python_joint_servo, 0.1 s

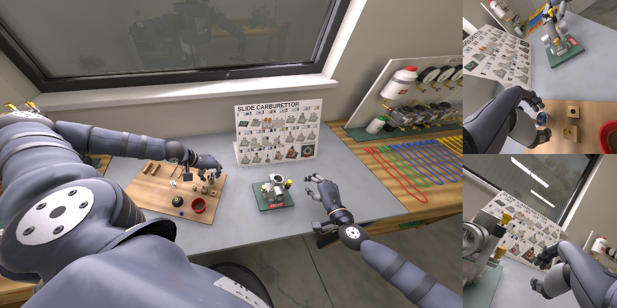R joints 46 43 -85 99 -61 -24 129, 566 -48 72, 50 51 -70, 63 34 70, 23, tips 15 28 124, 24 66 125, 6 66 126, -10 40 66, -21 39 60. L joints 87 88 -123 123 57 -24 16, 390 325 56, 0 0 -100, -83 55 0, 41, tips 15 -19 124, 24 -74 126, 6 -75 125, -10 -40 67, -21 -39 60. Torso joints 722. Base. Head 32 48. Camera 117 42 632, 56 36 -74, 54 -84 0
right.servo_j([0.805, 0.755, -1.483, 1.720, -1.066, -0.424, 2.249])
right.gripper.move(0.023)
right.move_thumb(0.015, 0.028, 0.124)
right.move_index(0.024, 0.066, 0.125)
right.move_middle(0.006, 0.066, 0.126)
right.move_ring(-0.010, 0.040, 0.066)
right.move_little(-0.021, 0.039, 0.060)
left.servo_j([1.512, 1.540, -2.143, 2.148, 0.999, -0.417, 0.275])
left.gripper.move(0.041)
left.move_thumb(0.015, -0.019, 0.124)
left.move_index(0.024, -0.074, 0.126)
left.move_middle(0.006, -0.075, 0.125)
left.move_ring(-0.010, -0.040, 0.067)
left.move_little(-0.021, -0.039, 0.060)
torso.move(0.722)
base.move(0.000, 0.000, 0.000)
head.move(0.566, 0.838)

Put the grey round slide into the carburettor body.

right.move_thumb(0.014, 0.028, 0.124)
right.move_index(0.023, 0.066, 0.125)
right.move_middle(0.005, 0.066, 0.126)
right.move_little(-0.022, 0.039, 0.060)
left.servo_j([1.509, 1.537, -2.144, 2.148, 0.987, -0.414, 0.288])
left.move_thumb(0.015, -0.018, 0.124)
left.move_index(0.024, -0.075, 0.126)
left.move_middle(0.006, -0.075, 0.126)
left.move_ring(-0.010, -0.040, 0.066)
